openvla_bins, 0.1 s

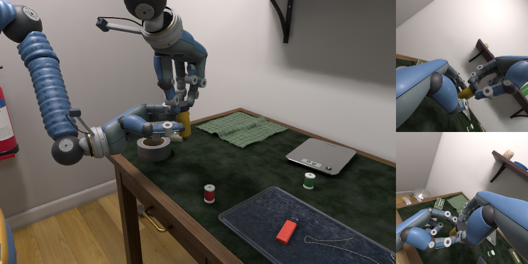R -50 -85 808, 5 87 49, 42 -46 78, 32, tips 25 46 197, 42 103 199, 10 105 199, -18 69 90. L -55 -28 844, 98 5 -17, -18 49 -85, 30, tips 26 -46 198, 42 -102 200, 10 -101 199, -18 -68 90. Camera 482, 0 -92 -40

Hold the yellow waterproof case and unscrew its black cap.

128 128 128 127 101 112 28 128 128 128 128 128 128 128 128 128 128 128 128 128 128 128 128 128 128 24 128 128 128 128 128 128 128 128 128 128 128 128
